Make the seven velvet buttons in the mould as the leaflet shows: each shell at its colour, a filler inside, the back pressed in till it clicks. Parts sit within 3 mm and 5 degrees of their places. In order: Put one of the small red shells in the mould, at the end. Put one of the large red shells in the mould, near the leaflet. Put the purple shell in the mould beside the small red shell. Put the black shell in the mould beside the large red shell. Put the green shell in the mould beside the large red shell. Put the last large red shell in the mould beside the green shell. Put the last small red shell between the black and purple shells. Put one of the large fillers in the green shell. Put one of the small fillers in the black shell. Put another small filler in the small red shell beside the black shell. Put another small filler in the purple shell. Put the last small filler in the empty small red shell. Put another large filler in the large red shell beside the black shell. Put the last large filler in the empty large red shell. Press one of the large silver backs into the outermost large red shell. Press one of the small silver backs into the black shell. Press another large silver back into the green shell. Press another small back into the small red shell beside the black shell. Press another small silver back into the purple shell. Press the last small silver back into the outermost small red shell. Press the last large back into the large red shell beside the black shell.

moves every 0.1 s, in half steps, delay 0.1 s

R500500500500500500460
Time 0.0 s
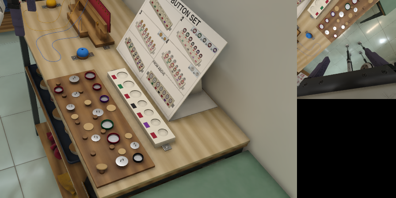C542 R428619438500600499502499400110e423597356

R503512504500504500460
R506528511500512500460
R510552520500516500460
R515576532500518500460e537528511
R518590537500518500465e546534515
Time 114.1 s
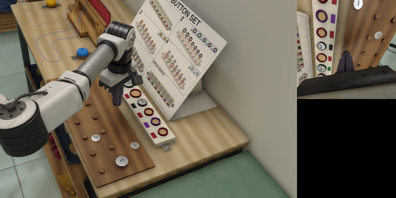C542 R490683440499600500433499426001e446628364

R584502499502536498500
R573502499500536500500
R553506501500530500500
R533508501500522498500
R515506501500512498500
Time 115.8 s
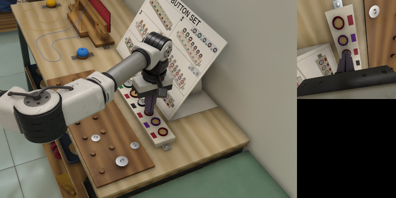C542 R510689440500600500412500453001e451632372

R500522500
R500518500
R500504500
R500492500
R500490500
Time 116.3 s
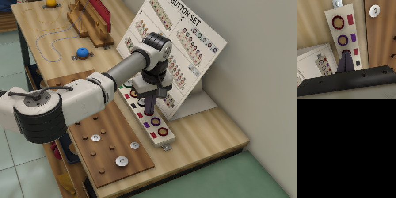C542 R510689440500600500412500453001e451632372

hold
hold
hold
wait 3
R500506500
R500510500500502500511
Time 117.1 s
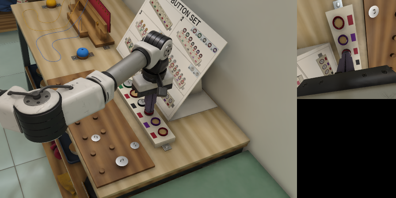C542 R510689440500600500412500453001e451631372

hold
hold
hold
R500498500500498500500
R498482500
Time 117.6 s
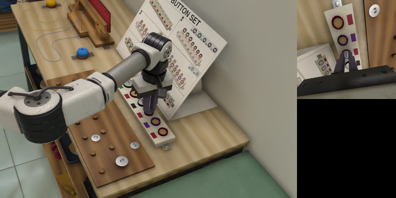C542 R510689440500600500412500453012e451632372

R491466494500494500500
R461470471500482500500e477490460
R428484448500472500500e458496427
R413496434500466500500e442502410
R409500433500464500500
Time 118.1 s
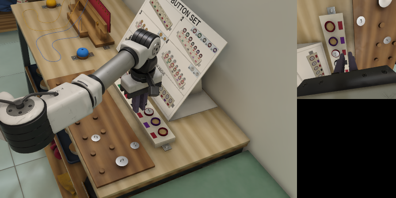C542 R497684431500600500422500437012e443630358

R409502433498466500500
R411502435498466502500
R423506443500466502500
R437512454500466502500
R457516470498470502500
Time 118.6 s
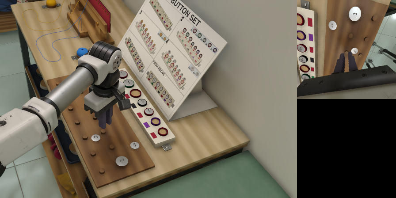C542 R475685415501600500446501416012e425632340

R476518483498478502500
R491514494500488500500
R498506498500496500500
R500500500
hold
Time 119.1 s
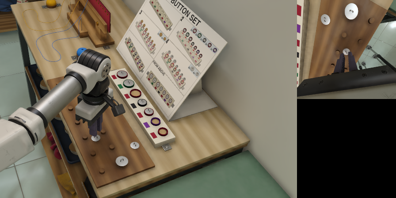C542 R472687413500600500455500411012e423634337

hold
R500512500
R500524500
R500526500
R500520500
R500512500
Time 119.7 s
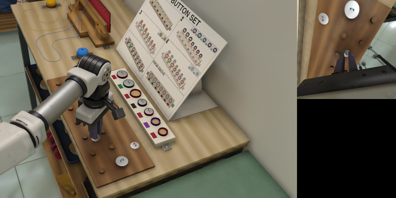C542 R472692413500600500455500411012e423636337

hold
hold
R500500500500500500488
hold
hold
hold
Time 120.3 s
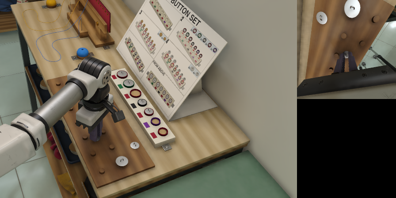C542 R472693413500600500455500411002e423636337

R500496500
R500480500500502500500
R504464501500504500500
R527458511500514500500
R554462522500524500500
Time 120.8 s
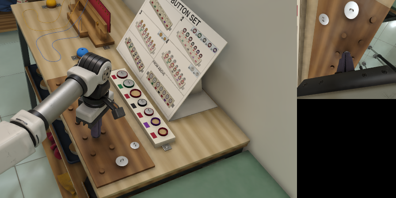C542 R473687413500600500453500412001e424633339

R572476530500528500500
R578492533500528500500
R580498532500528500500
R580500530502528500500
R580500532502528498500
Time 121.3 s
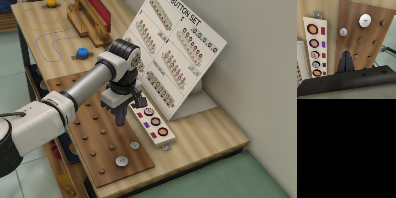C542 R493683421499600500431499427001e438630353

R578500533500530498500
R574502530500530498500
R567504527500528498500
R549508518500524498500
R531508512500518500500
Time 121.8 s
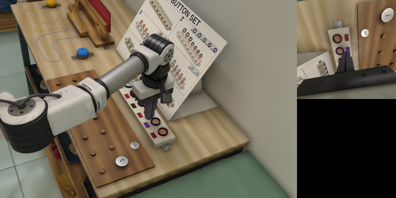C542 R513683429500600500415499448001e449630367

R515506505
hold
R500502500500500498500
hold
hold
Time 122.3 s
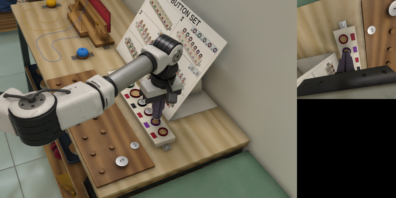C542 R515685430500600500412500453001e449631369

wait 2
R500512500
R500524500
R500522498
R500516498
R500518500
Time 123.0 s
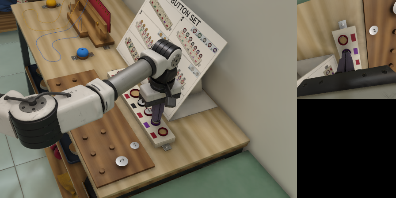C542 R515689430500600500412500453001e450633368

R500522500
R500522500
R500518500
R500504500
R500492500
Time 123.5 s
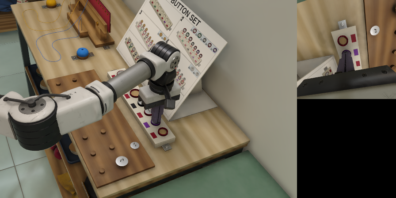C542 R515690430501600500412500453001e450633368

R500490500
hold
hold
hold
hold
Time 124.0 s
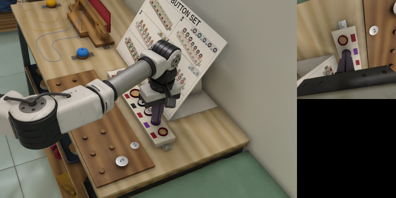C542 R515688430500600500412500453001e450632369

hold
hold
R500504500
R500508500500500500511
R500508500
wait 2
R500496500
